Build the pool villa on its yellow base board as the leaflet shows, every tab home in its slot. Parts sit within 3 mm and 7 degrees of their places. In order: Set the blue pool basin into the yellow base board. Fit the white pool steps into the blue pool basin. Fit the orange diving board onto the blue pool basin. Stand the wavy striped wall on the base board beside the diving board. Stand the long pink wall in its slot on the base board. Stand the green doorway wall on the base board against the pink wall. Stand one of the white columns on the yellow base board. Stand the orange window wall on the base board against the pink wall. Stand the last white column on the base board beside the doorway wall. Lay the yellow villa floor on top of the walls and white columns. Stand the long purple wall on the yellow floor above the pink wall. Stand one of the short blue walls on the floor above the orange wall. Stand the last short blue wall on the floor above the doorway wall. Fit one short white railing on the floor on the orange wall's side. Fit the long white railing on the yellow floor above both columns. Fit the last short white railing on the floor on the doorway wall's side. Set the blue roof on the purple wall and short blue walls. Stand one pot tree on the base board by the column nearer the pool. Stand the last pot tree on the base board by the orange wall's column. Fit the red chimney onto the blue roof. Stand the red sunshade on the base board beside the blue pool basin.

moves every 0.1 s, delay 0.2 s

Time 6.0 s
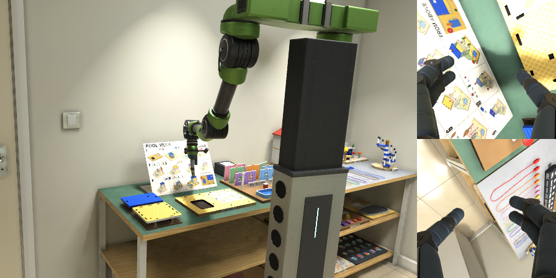C511 R669610720501586551484450585059t500461646i512537647m488537647e629572631 L486628714509592539497540408089t500553647i512447648m488447648e507557627

R485478507514517516500t500506499i500495499m500495499 L522483506515521504500
R485479507512517518500t500518494i500486496m500486496 L522483503515522505500
R486480506511517519500t500506499i500496499m500496499 L523482502515522506500
R487481506509517520500t500513496i500489498m500489498 L523482499514522506500
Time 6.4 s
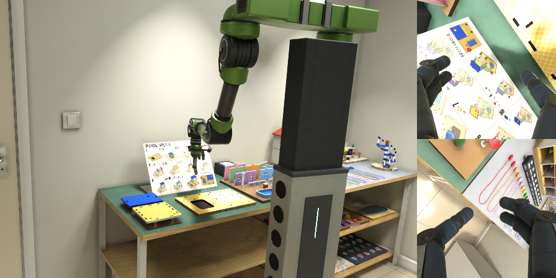C511 R664603723500577564507436577035t500474645i512525646m488525646e628572627 L492623716516585551476553419096t500557646i512444647m488444647e511562620

R487481506508516520500t500494503i500503502m500503502 L523482497513522507500
R488481506507516521500 L523483495512522507500
R488481506506515522500 L523483493512523507500
R488481506504515523500 L522484491511523508500
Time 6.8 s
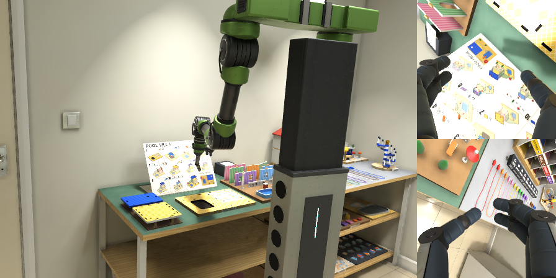C511 R660597726498569572533433566020t500482644i512519646m488519646e627572625 L499618716524578558455562436097t500557646i512443647m488443647e514565612

R487481506503514523500 L522484489511523509500
R487481506502513524500 L522486487510523509500
R487480506501512524500 L521487485510523510500
R486479507499511525500 L520489484509523510500
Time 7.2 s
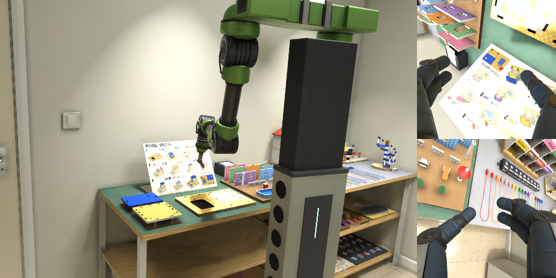C511 R656592728494565576558440555029t500476646i512522647m488522647e627572625 L506613714532573560437564456097t500557646i512443647m488443647e517568605

R485477508498510525500 L519491482508523511500
R484475509497509526500 L519494481507523511500
R482473510496508526500 L518496480506523512500
R479467512495506526500 L517498479505523512500
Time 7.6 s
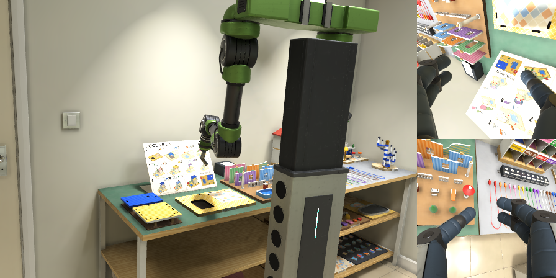C511 R652585731487562577577458547029t500476646i512522647m488522647e629572627 L513610709539571558422560480097t500557646i512443647m488443647e520570597

R475461515493505526500 L515500477505523513500
R469453518492503523500 L513503477504522513500
R464446522491501518500 L512505476503522514500
R460441524491500512500 L511509476502522514500
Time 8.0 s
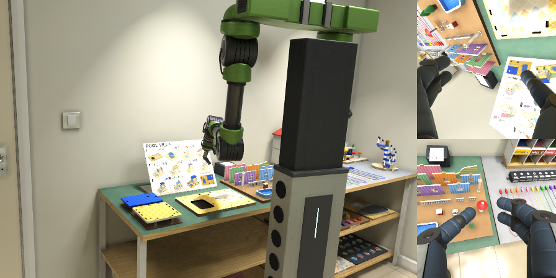C511 R646575735476561576589483542029t500476646i512522647m488522647e632571632 L518610703544573552413549503097t500557646i512443647m488443647e521571589

R458438524492501505500 L509511475501522514500
R459441522496506502500 L507514475501522514500
R462446519502512501500 L506516474500522514500
R471459513505513502500 L504518474499522515500
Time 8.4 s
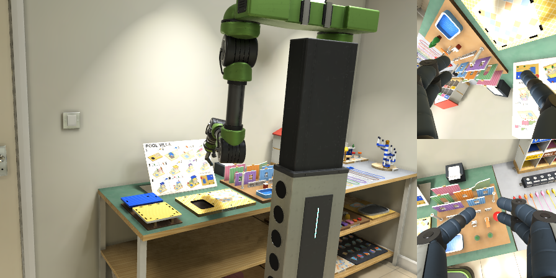C511 R634558743469564570591498542029t500476646i512522647m488522647e636569643 L521612696544579544410536525097t500557646i512443647m488443647e523572582

R482474506 L503520473498522515500
L501522473498522515500
R497495499502502501500 L500525473497521515500
L499527474496521516500
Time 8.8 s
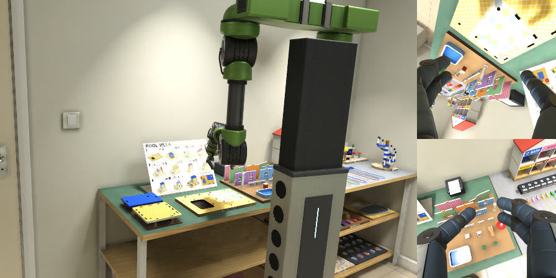C511 R626546748477561575595498531029t500476646i512522647m488522647e635567649 L522618688540585534414522545097t500557646i512443647m488443647e523572576

L497528474495521516500
L495529475495521516500
L494530474495521515500
L493531474495521515500
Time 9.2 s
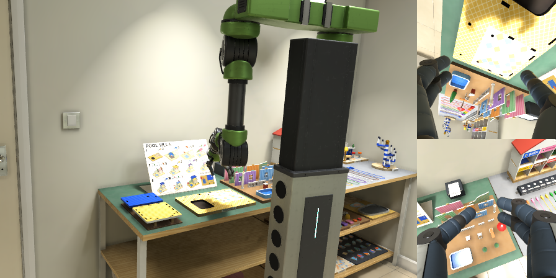C511 R626546748477560576595498530029t500476646i512522647m488522647e634568649 L521627680531592522423511563097t500557646i512443647m488443647e524572570

L492532474494521515500
L490532474494521515500
R500499499 L489533475493521515500
L488533476493520515500
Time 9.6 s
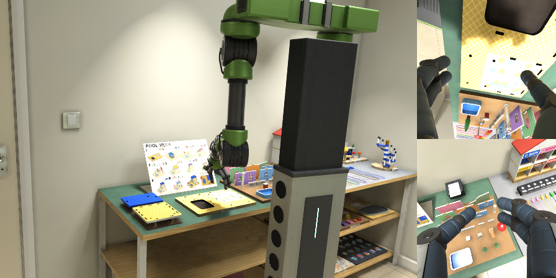C511 R626546748477560576595498530029t500476646i512522647m488522647e634568648 L518636672520597512438503578097t500557646i512443647m488443647e524571566

L488533477493520515500
L490527482494517512500
L493517488496511508500
hold
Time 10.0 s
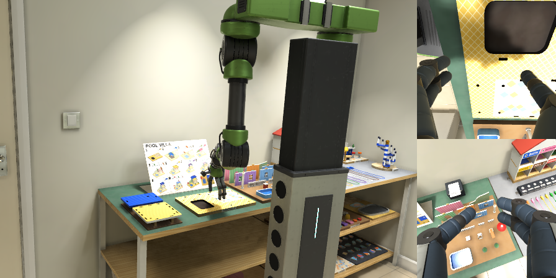C511 R626546748477560576595498530029t500476646i512522647m488522647e634568649 L514646665505600502456500590097t500557646i512443647m488443647e524571564

hold
hold
hold
hold
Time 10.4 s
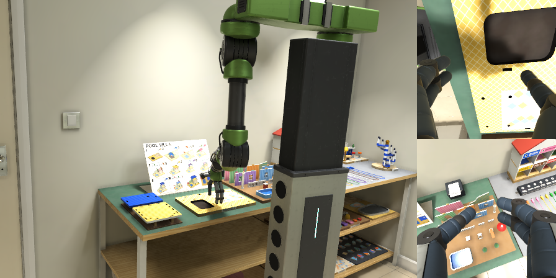C511 R626546748477560576595498530029t500476646i512522647m488522647e634568649 L513650663500600499462501593097t500557646i512443647m488443647e524571564

hold
R500499498
R500499497 L500499498
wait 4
B500498501
B501492502
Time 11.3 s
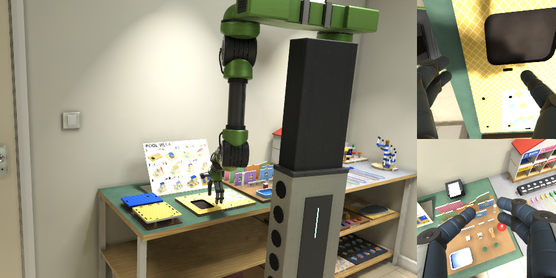C511 R626546748477560576595498530029t500476646i512522647m488522647e634568648 L513650663500600499462501593097t500557646i512443647m488443647e524571563

R500499499 B502484504
B504475506
B505467508
B506460510
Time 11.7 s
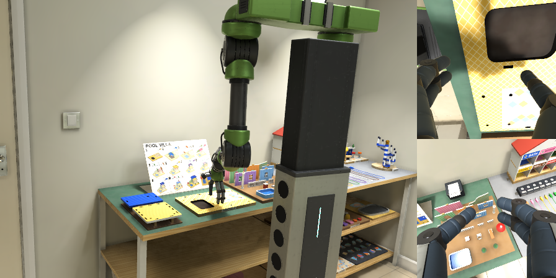C511 R627545750477560576595498531029t500476646i512522647m488522647e636568650 L515650664501600500462501592097t500557646i512443647m488443647e527571565

B507453511
B508448513
B508443514
B509439515
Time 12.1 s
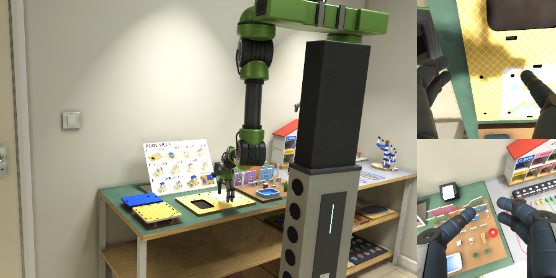C511 R638546761474560576594498534029t500476646i512522647m488522647e648568660 L528650672500600500459501591097t500557646i512443647m488443647e541571572

B510435516
B510433516
B510432517
B510432517
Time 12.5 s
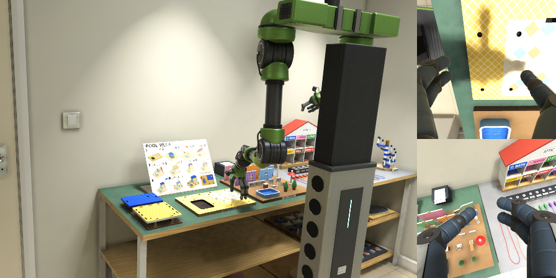C511 R651546776471560574593498538029t500476646i512522647m488522647e666568676 L546650682500600500455501589097t500557646i512443647m488443647e562571583

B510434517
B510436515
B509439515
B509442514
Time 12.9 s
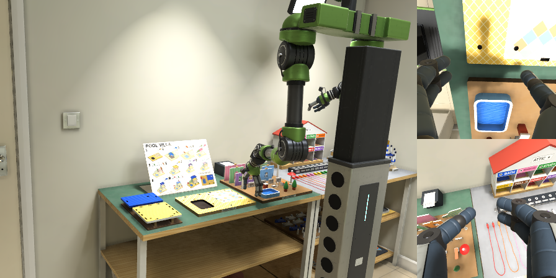C511 R667546795467560573591498542029t500476646i512522647m488522647e685568695 L566649696500600499451501587097t500557646i512443647m488443647e586571597

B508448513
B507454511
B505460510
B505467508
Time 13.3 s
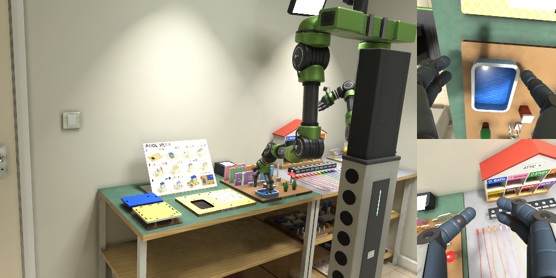C511 R678546810464560571589498546029t500476646i512522647m488522647e701568712 L581649707500600499447501585097t500557646i512443647m488443647e606571610

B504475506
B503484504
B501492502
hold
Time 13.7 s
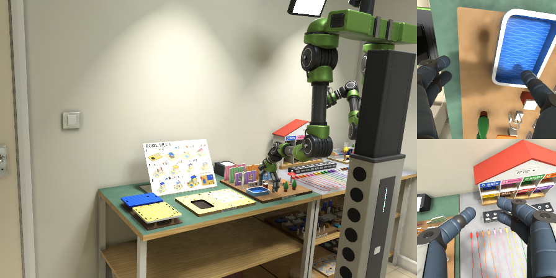C511 R684546819463560571588498548029t500476646i512522647m488522647e710568722 L589649714500600499446501584097t500557646i512443647m488443647e618571618

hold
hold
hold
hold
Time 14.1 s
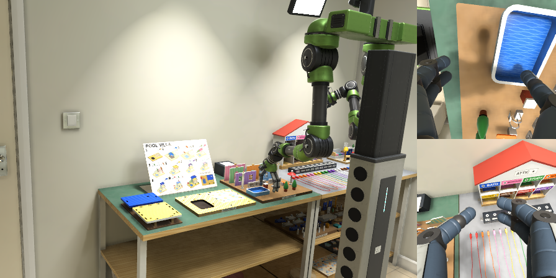C511 R684546819463560571588498548029t500476646i512522647m488522647e711568723 L589650714500600500445501584097t500557646i512443647m488443647e620571619

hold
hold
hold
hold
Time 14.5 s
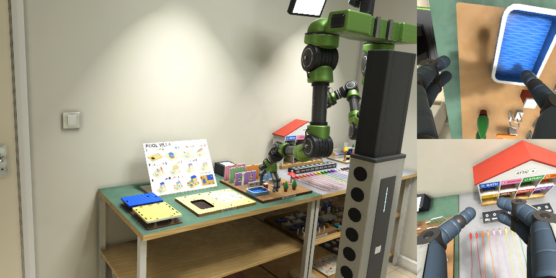C511 R684546820463560571588498548029t500476646i512522647m488522647e711568723 L590650715500600499445501584097t500557646i512443647m488443647e619571619

L490498504500501500500
L480497510500502500500
L470496517
L466496518501503500500
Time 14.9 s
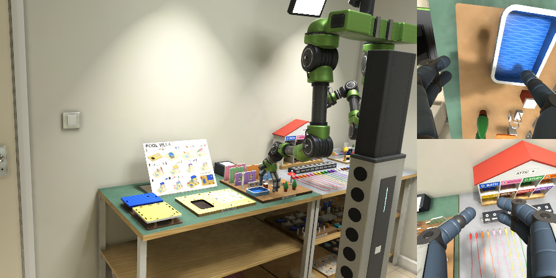C511 R684546819463560571588498548029t500476646i512522647m488522647e711568723 L589649715500600499446501584097t500557646i512443647m488443647e620571619

L469499516
L477503512
L486505506
hold
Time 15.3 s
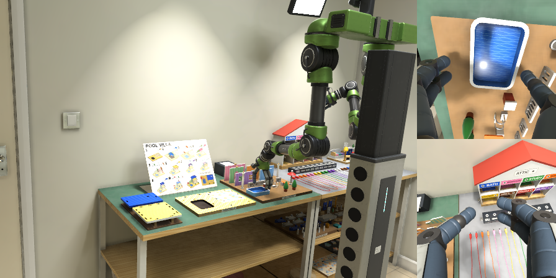C511 R684546820463560571588498548029t500476646i512522647m488522647e711568723 L579649721501600500448500585097t500557646i512443647m488443647e618572627

hold
hold
hold
hold
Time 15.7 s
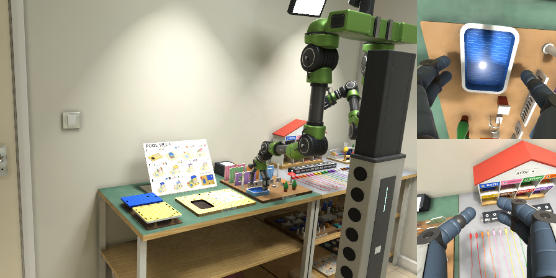C511 R684546820463560571588498548029t500476646i512522647m488522647e711568723 L577650722500600500448500586097t500557646i512443647m488443647e617572630

L500506500
L500513500500501501500
L500518500
L500518499t500497500i500503500m500503500
L500513499500500500500t500490500i500510500m500510500
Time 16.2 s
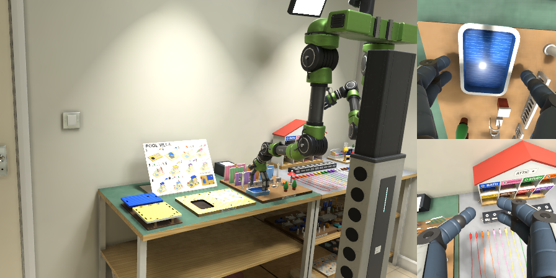C511 R684546820463560571588498548029t500476646i512522647m488522647e711568723 L577652722500600500449500586097t500557646i512443647m488443647e617572630

L500508499t500497500i500502500m500502500
L500504499t500499500i500501500m500501500
L500503499t500496500i500504500m500504500
Lt500496500i500504500m500504500
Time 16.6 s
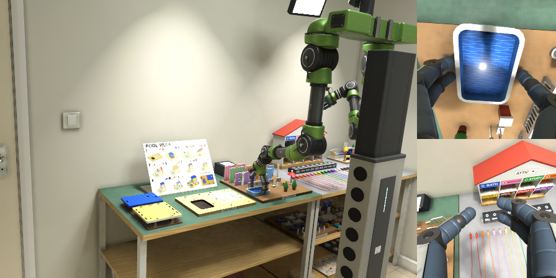C511 R684546820463560571588498548029t500476646i512522647m488522647e711568723 L577656723500600500449500586086t500552646i512449647m488449647e617572632

L501502499i500504500m500504500
Li500501500m500501500
L500499499t500493500i500505500m500505500
L500497499t500488499i500509500m500509500
L500495499t500488499
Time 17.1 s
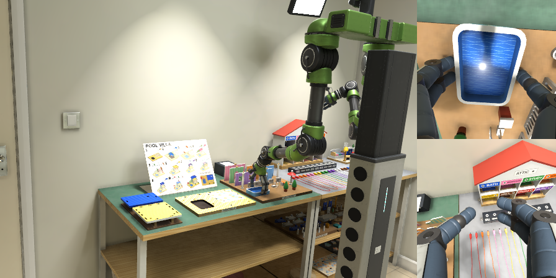C511 R684546820463560571588498548029t500476646i512522647m488522647e711568723 L577657723500600500449500586082t500550646i512451647m488451647e617572632

L500492499t500487499i500511500m500511500
L500490499i500512500m500512500
L500489499
L500488499
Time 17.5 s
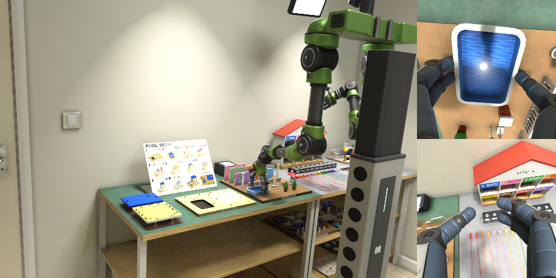C511 R684546820463560571588498548029t500476646i512522647m488522647e711568723 L577656723500600500449500586079t500547645i512451647m488451647e617572632

hold
L500494499
hold
hold
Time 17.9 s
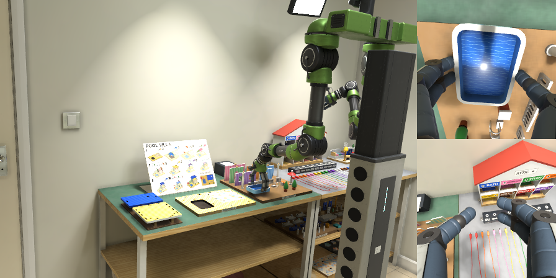C511 R684546820463560571588498548029t500476646i512522647m488522647e711568723 L577653723500600500449500586079t500548645i512451647m488452647e617572631

hold
L488500490500493500500
L476500482500485500500
L464500474500478500500
L459499470500475500500
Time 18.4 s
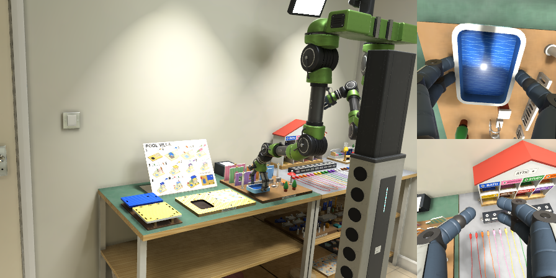C511 R684546820463560571588498548029t500476646i512522647m488522647e711568723 L576652722500600500448500585079t500548645i512451647m488452647e617572630

L457499468500474500500
L456500468500474500500
L456500468500474501500
L455500468500473501500
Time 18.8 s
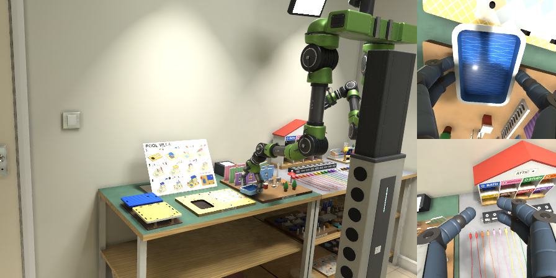C511 R684546820463560571588498548029t500476646i512522647m488522647e711568723 L565652715500600500429500571079t500548645i512451647m488452647e618572630

L455500467499473501500
L455500467499473501500
L456500467499474500500
L456500468500474500500
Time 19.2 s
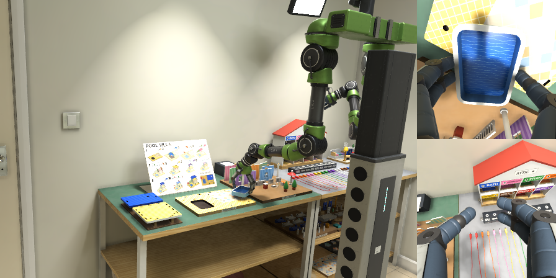C511 R684546820463560571588498548029t500476646i512522647m488522647e711568723 L551653706500600500412500548079t500548645i512452647m488452647e617572632

L456499468500474500500
L456499468500473501500
L456499468499473501500
L456499467499473501500
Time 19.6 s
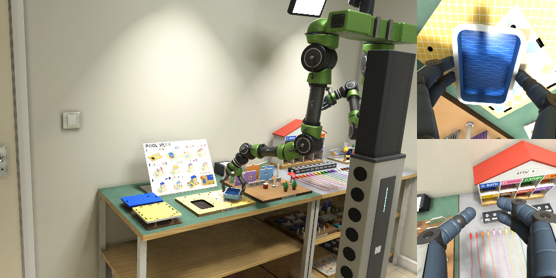C511 R684546820463560571588498548029t500476646i512522647m488522647e711568723 L537653697501600500403501523079t500548645i512452647m488452647e614572636

L456499468499473500500
L456500467500473500500
L456500468500473500500
L456500467500474501500
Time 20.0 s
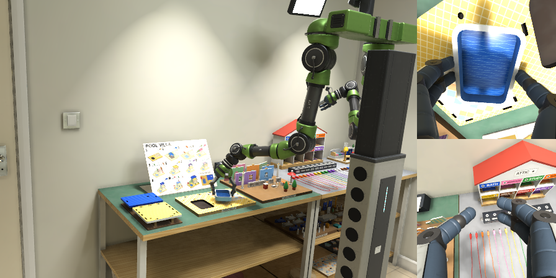C511 R684546820463560571588498548029t500476646i512522647m488522647e711568723 L523653688500600500400500494079t500548645i512452647m488452647e607572640

L456499467499474501500
L457500468499474501500
L463503473500478500500
L471507479500482500500
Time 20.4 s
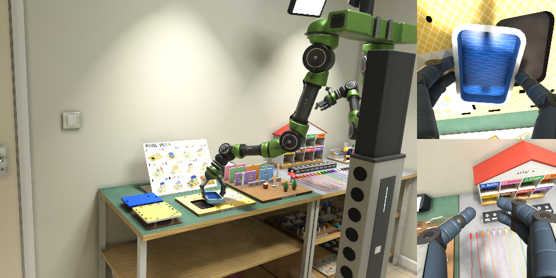C511 R684546820463560571588498548029t500476646i512522647m488522647e711568723 L510653679500600500406501467079t500548645i512452647m488452647e597570644

L482507486500489500500
L491505492
hold
hold
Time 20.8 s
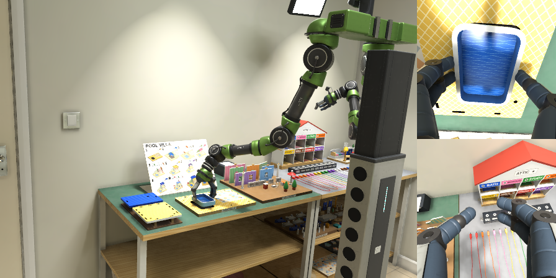C511 R684546819463560571588498548029t500476646i512522647m488522647e711568723 L499655672501600500415501448079t500548645i512452647m488452647e587566647

hold
hold
hold
L501501500
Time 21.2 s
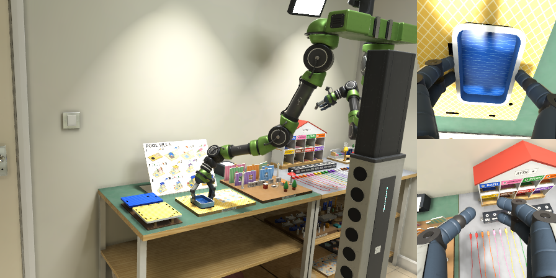C511 R684546819463560571588498548029t500476646i512522647m488522647e711568723 L498656671500600500416500446079t500548645i512452647m488452647e585566648

L501503500
L501504500
L501504500
L500505499
L500505499
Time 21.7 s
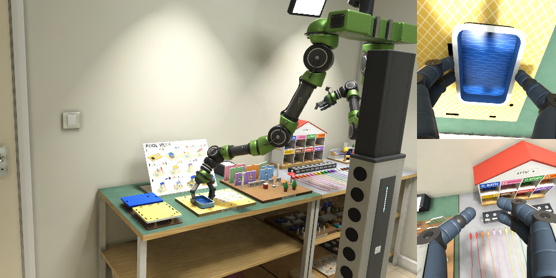C511 R684546819463560571588498548029t500476646i512522647m488522647e711568723 L498657672500600500416500446079t500548645i512452647m488452647e585566648

L500505499
L500505499
hold
L500502500
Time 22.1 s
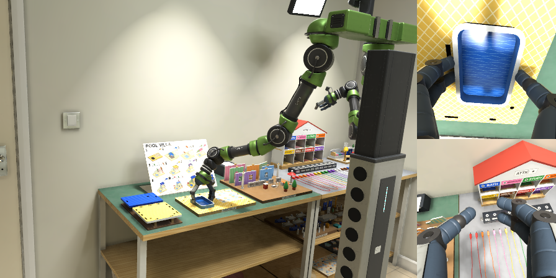C511 R684546819463560571588498548029t500476646i512522647m488522647e711568723 L498658672500600500416500446079t500548645i512451647m488452647e584565648

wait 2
L500500500
L500499500t500491500i500508500m500508500
Lt500497500i500503500m500503500
Lt500501500i500499500m500499500
Lt500502500i500498500m500498500
Lt500503500i500497500m500497500
Lt500504500i500496500m500496500
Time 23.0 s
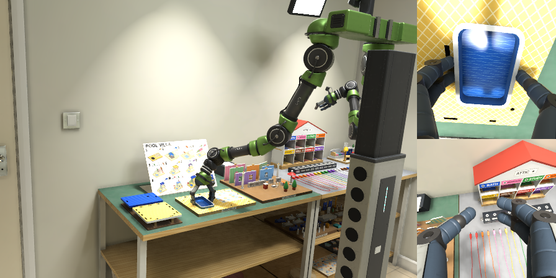C511 R684546819463560571588498548029t500476646i512522647m488522647e711568723 L498659672500600500416500446082t500549645i512450647m488450647e584565648

Lt500507500i500495500m500495500
Lt500505500i500497500m500497500
hold
hold
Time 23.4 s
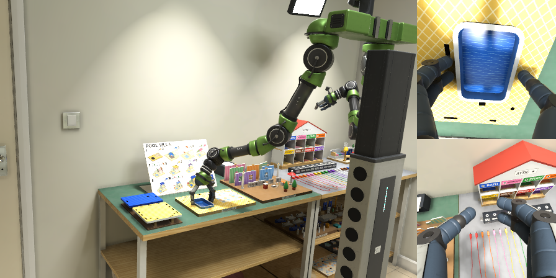C511 R684546820463560571588498548029t500476646i512522647m488522647e711568723 L498659672500600500416500446092t500554645i512446647m488446647e584565648

L501498499
L501489499
L504480501500499500500
L514479510500494500500
L527484520501489499500
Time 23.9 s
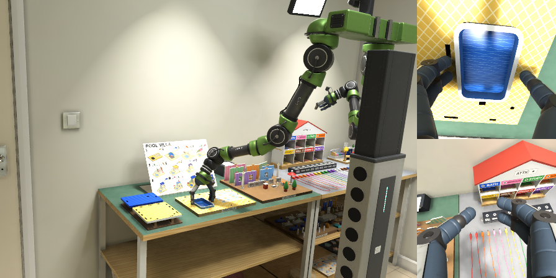C511 R684546819463560571588498548029t500476646i512522647m488522647e711568723 L498658672500600500416500446093t500556645i512445647m488445647e584565648

L541491531501483499500
L550494539502479498500t500495500i500503500m500504500
L556495543502477498500t500487500i500511500m500512500
L558495545502476498500t500487500i500511500
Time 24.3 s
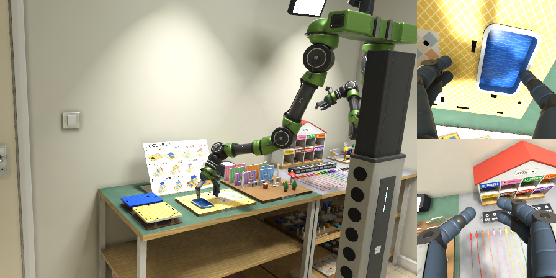C511 R684546819463560571588498548029t500476646i512522647m488522647e711568723 L506653677501600501422501437093t500556645i512445647m488445647e590567648

L560496545502475498500t500488500i500511500m500512500
L560496545502475498500t500488500i500511500m500512500
L560496545502475498500t500488500i500512500m500512500
L559496545503475498500t500495500i500512500m500511500
